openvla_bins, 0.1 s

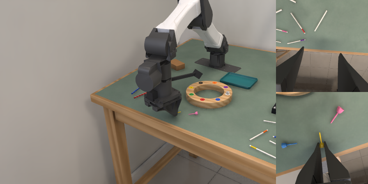R 118 65 938, 9 87 49, 58 35 -74, 10. L 495 81 610, 5 88 47, 66 32 -68, 75. Camera 535, -9 -87 -48

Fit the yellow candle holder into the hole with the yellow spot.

128 128 128 130 156 144 27 128 128 128 128 128 128 255
